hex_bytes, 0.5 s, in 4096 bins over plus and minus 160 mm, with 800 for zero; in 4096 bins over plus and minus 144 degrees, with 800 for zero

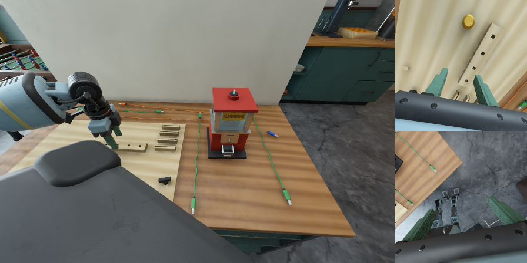R 392 113 16, -1 100 0, 85 1 -53, 110. L -302 401 357, 0 100 0, -17 0 99, 54. Base. Head 32 45. Camera 517, 0 71 70, 100 0 0

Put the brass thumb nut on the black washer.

800800800800800800000CD47C8AA68027FE7A582A800800800800800
